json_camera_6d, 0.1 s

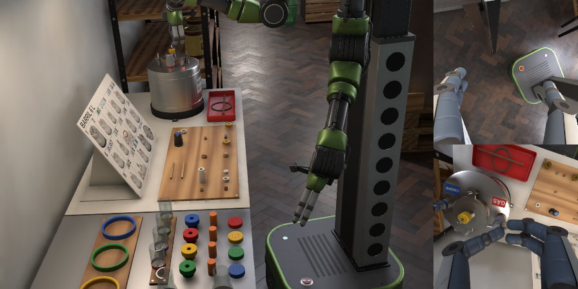R -153 -380 1928, 4 86 51, 34 46 -82, 1, tips 0 -10 130, 12 10 131, -12 6 129. L 258 170 1471, -20 74 65, 35 -56 75, 126, tips 0 75 145, 12 -74 147, -12 -74 147. Base. Camera 868, -6 -88 -47
{"right": {"position": [-0.153, -0.380, 1.928], "rotation": [0.939, -0.203, 0.276, 0.341, 0.464, -0.817], "gripper": 0.001, "thumb": [0.000, -0.010, 0.130], "index": [0.012, 0.010, 0.131], "middle": [-0.012, 0.006, 0.129]}, "left": {"position": [0.258, 0.170, 1.471], "rotation": [-0.915, -0.377, 0.145, 0.351, -0.562, 0.749], "gripper": 0.126, "thumb": [0.000, 0.075, 0.145], "index": [0.012, -0.074, 0.147], "middle": [-0.012, -0.074, 0.147]}, "base": [0.000, 0.000, 0.000]}

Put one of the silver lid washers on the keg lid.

{"right": {"position": [-0.203, -0.409, 1.971], "rotation": [0.988, -0.122, 0.099, 0.148, 0.501, -0.853], "gripper": 0.000, "thumb": [0.000, -0.006, 0.127], "index": [0.012, 0.005, 0.128], "middle": [-0.012, 0.006, 0.129]}, "left": {"position": [0.259, 0.170, 1.471], "rotation": [-0.915, -0.377, 0.146, 0.351, -0.562, 0.749], "gripper": 0.126, "thumb": [0.000, 0.075, 0.145], "index": [0.012, -0.074, 0.147], "middle": [-0.012, -0.074, 0.147]}, "base": [0.000, 0.000, 0.000]}
